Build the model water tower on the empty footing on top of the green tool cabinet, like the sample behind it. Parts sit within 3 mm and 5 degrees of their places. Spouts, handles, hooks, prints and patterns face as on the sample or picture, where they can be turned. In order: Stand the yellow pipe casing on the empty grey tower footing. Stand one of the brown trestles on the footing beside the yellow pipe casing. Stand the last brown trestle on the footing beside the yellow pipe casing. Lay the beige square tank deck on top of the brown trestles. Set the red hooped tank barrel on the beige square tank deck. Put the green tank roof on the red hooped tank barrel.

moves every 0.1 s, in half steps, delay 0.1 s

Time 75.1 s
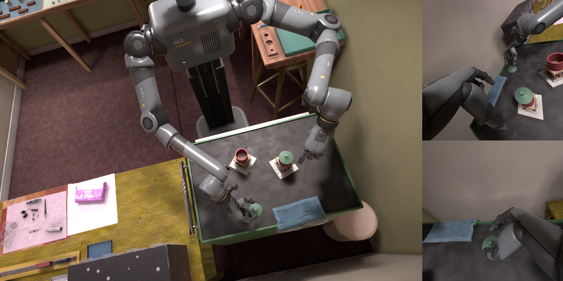C566 R495780284568570520503524403021t517521624i526572625m506544575r487540567e405724368 L548733330496600503540499592057t517504624i528404625m506456575r487459566e572701438

R508530502t500505500i500495500
R504518502t500504500i500495500
Rt500504500i500495500
Rt500504500i500495500
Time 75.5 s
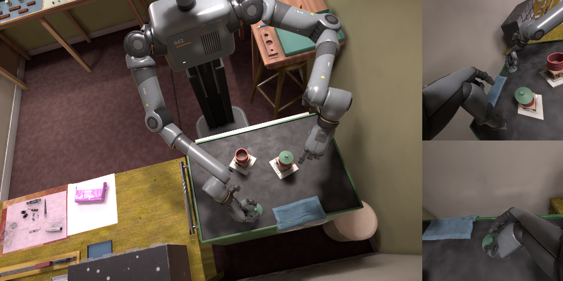C566 R496784284569570520504524403013t517526624i525567625m506544575r487540567e408725368 L548733330496600503540499592057t517504624i528404625m506456575r487459566e572701438

Rt500504500i500495500
R500500500t500505500i500495500
Rt500505500i500495500
Rt500505500i500495500
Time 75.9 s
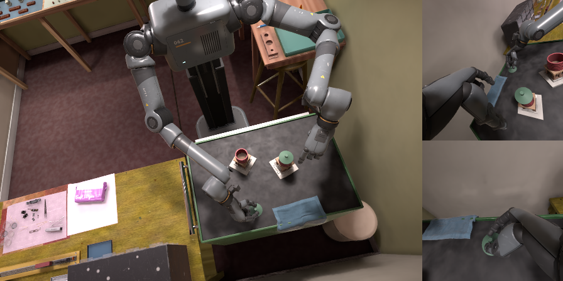C566 R496784284569570520503524403005t517530624i525561625m506544575r487540567e408725368 L548733330496600503540499592057t517504624i528404625m506456575r487459566e572701438

Rt500505500i500495500
Rt500505500i500494500
Rt500503499i500496499m500500499r500500499
Rt501507497i500492496m500500497r500500497
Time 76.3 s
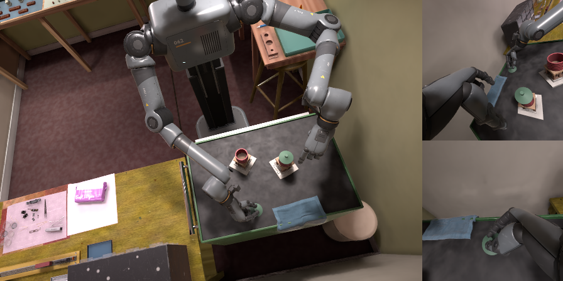C566 R496784284569570520503524403001t517534624i524557626m506544575r487540567e408725368 L548733330496600503540499592057t517504624i528404625m506456575r487459566e572701438

Rt501510496i499491495
Rm500500497r500500497
Rt502511497i499490496m500500497r500500497
Rt502510498i499489497m500500497r500500497
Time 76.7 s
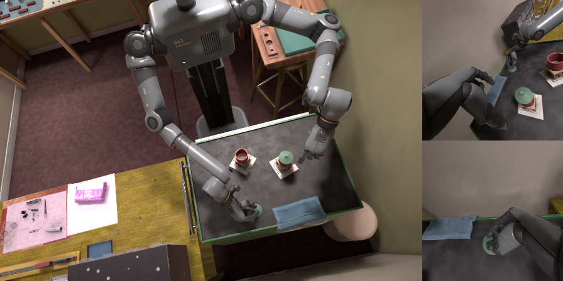C566 R496784284569570520503524403000t516535623i524557624m506544572r487540564e408725368 L548733330496600503540499592057t517504624i528404625m506456575r487459566e572701438

Rm500500497r500500497
R500496500
R499478502m500500497r500500497
R498456504
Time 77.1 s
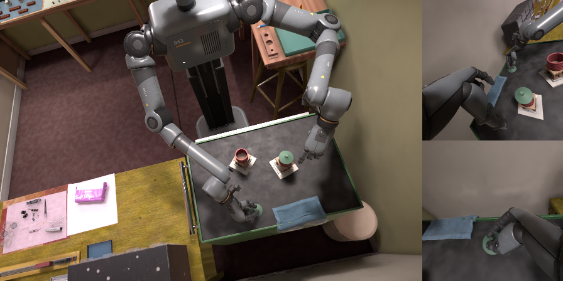C566 R497783284569570520503525403000t515536623i524557625m506544569r487540561e408725368 L548733330496600503540499592057t517504624i528404625m506456575r487459566e572701438

R496430516500498500500t504510497m500500497r500501497
R492412535500496500500i499488495m500500497
R485410556500494500500
R483418573500492500500m500501498r500501499e429506509
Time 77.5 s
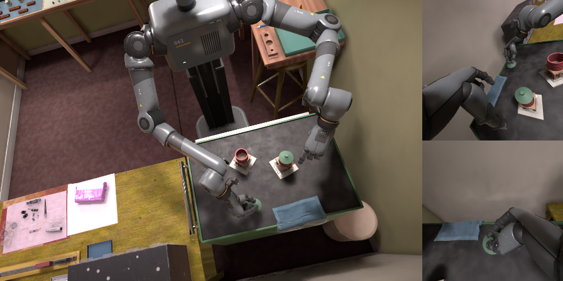C566 R495768289568570521505524403000t516536623i524556625m506544565r487541557e399726368 L548733330496600503540499592057t517504624i528404625m506456575r487459566e573701438

R483430586500490500500
R481440592500488500500
R480448599503488499500
R479454600503486499500
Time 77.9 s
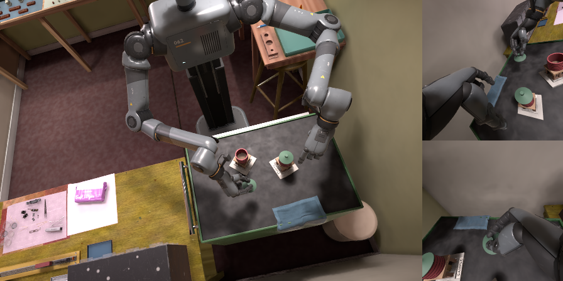C566 R492754307567570525511524403000t516535624i524556625m506545564r487542557e385728372 L548733330496600503540499592057t517504624i528404625m506456575r487459566e572701438

R480464603503486499500e445504525
R480472603503486499500
R481484592500488500500
R486496576500490500500
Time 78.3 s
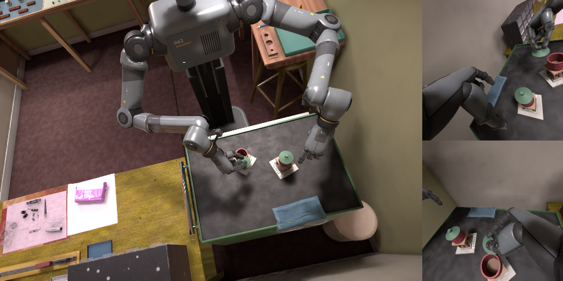C566 R487747329565570531519524405000t516535624i524556625m506545563r487542557e373729378 L548733330496600503540499592057t517504624i528404625m506456575r487459566e572701438

R491512550
R496522523
R501522507
R500514500502498501500
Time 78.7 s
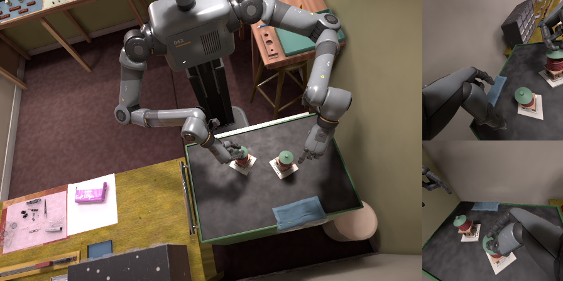C566 R486749338563570533522525406000t516535624i524556625m506545563r487542557e369732383 L548733330496600503540499592057t517504624i528404625m506456575r487459566e572701438

R500508500
Rt505511497r500501500
hold
hold
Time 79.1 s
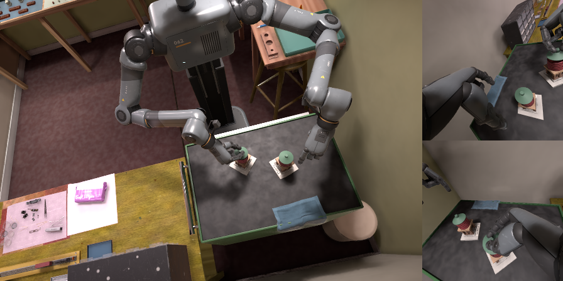C566 R486751338563570534523525406000t516535624i524556625m506545563r486542557e369732383 L548733330496600503540499592057t517504624i528404625m506456575r487459566e572701438

R500504500503500499500
R501508498504498500500
R501508498504498500500
R500508500
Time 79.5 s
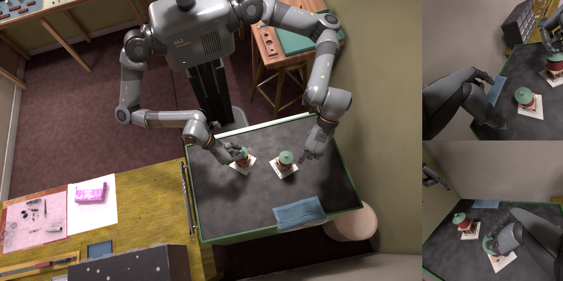C566 R486752338563569536524527407000t517535624i524556625m506545563r486543557e369732383 L548733330496600503540499592057t517504624i528404625m506456575r487459566e573701438

R499508502
R499510502
R500510500
R500510500
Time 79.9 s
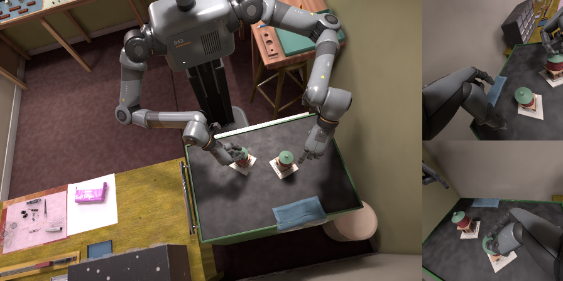C566 R486754338563569537524528407000t517535624i524556625m506545563r486543557e369732384 L548733330496600503540499592057t517504624i528404625m506456575r487459566e573701438

hold
hold
hold
Rt502506499i500494498
R500498500t500499500i500499500
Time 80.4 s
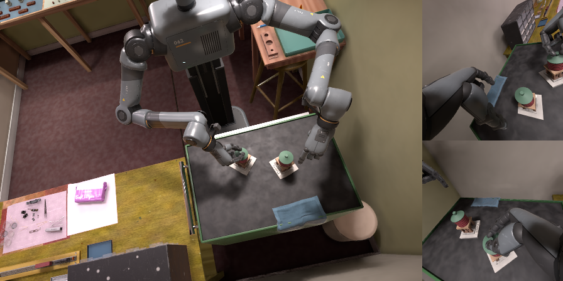C566 R486755338563569537524528407000t517535624i524556625m506545563r486543557e369733384 L548733330496600503540499592057t517504624i528404625m506456575r487459566e572701438

Ri500501500
R500498500t500499500i500502500
Rt500499500i500502500
Rt500498500i500503500
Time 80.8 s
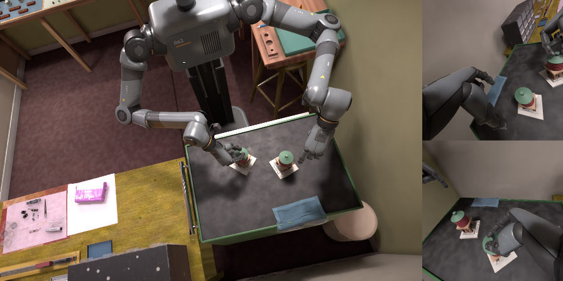C566 R486755338563569537524528407002t516533624i524558625m506545563r486543557e369733384 L548733330496600503540499592057t517504624i528404625m506456575r487459566e572701438

Rt501492500i501508500m500499504r500499504
Rt500487500i501513500m500498507r500499505
Ri501512500m500498507r500499505
Rm500500507r500499505
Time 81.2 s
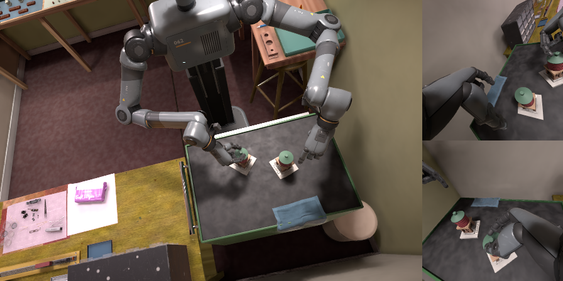C566 R486755338563569537524528407011t517527624i525566625m506544567r487542560e369733384 L548733330496600503540499592057t517504624i528404625m506456575r487459566e572701438

Rr500499505
Rm500501504r500499504
hold
hold
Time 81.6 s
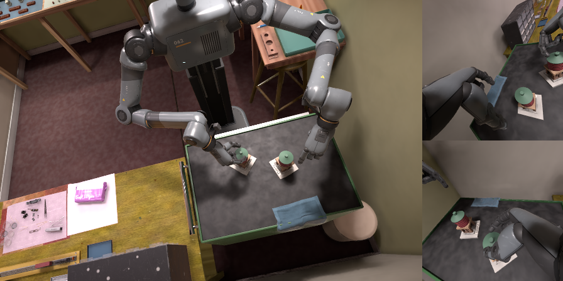C566 R486755338563569537524528407022t516520624i526573625m506544574r487541566e369733384 L548733330496600503540499592057t517504624i528404625m506456575r487459566e572701438

R496488498
R491472495
R478458481
R459452462
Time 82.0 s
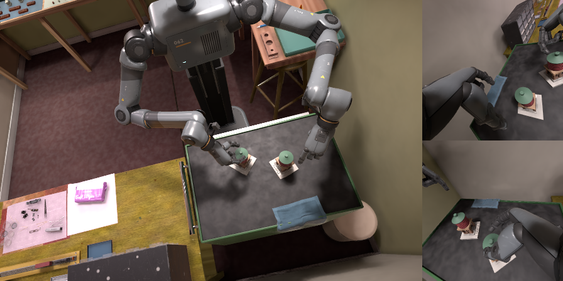C566 R485751337563569537524528407023t516519624i526573625m506544575r487541566e369732383 L548733330496600503540499592057t517504624i528404625m506456575r487459566e572701438

R442456443
R433468431
R430480428
R428490427
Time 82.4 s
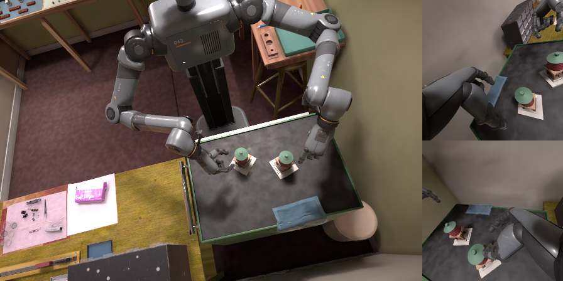C566 R472743325563569536524528407023t516519624i526573625m506544575r487541566e362725380 L548733330496600502540499592057t517504624i528404625m506456575r487459566e572701438

R436498433499500502500
R448504444
R464510462e489484494
R480516478
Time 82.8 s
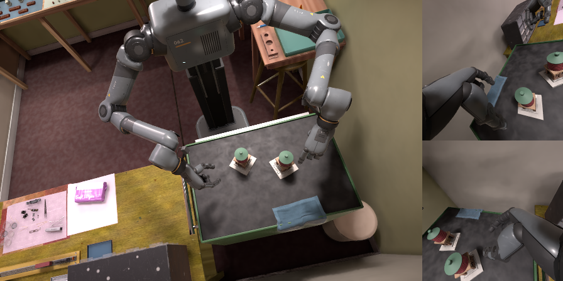C566 R459743311563569536524527407023t516519624i526573625m506544575r487541566e357719379 L548733330496600503540499592057t517504624i528404625m506456575r487459566e573701438

R491516491
R498508499
hold
hold
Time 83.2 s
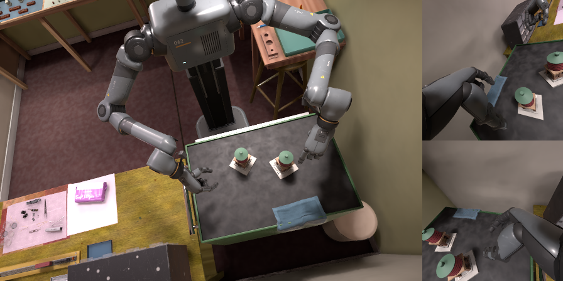C566 R458745310562569536524527407023t516519624i526573625m506544575r487541566e357719379 L548733330496600503540499592057t517504624i528404625m506456575r487459566e573701438

hold
hold
hold
hold
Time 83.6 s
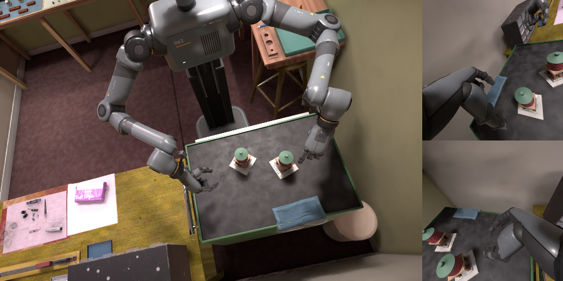C566 R458745310562569536524527407023t516519624i526573625m506544575r487541566e357719379 L548733330496600503540499592057t517504624i528404625m506456575r487459566e573701438

hold
hold
hold
hold
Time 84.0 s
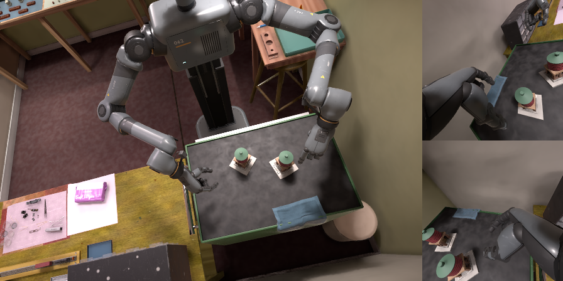C566 R458745310562569536524527407023t516519624i526573625m506544575r487541566e357719379 L548733330496600503540499592057t517504624i528404625m506456575r487459566e573701438

done
